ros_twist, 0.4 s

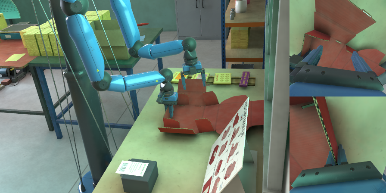R 366 1 19, 1 0 -100, -100 0 -1, 8. L 474 136 126, 8 -5 -100, 94 33 5, 94. Base. Camera 819 -1398 925, -34 82 -47, 94 32 -12

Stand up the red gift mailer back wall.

right_twist: {linear: {x: 0.000, y: 0.000, z: 0.000}, angular: {x: 0.00, y: 0.00, z: 0.00}}
right_gripper: {position: 0.008}
left_twist: {linear: {x: 0.014, y: 0.003, z: 0.002}, angular: {x: 0.13, y: 0.13, z: -0.57}}
left_gripper: {position: 0.094}
cmd_vel: {linear: {x: 0.000, y: 0.000}, angular: {z: 0.000}}
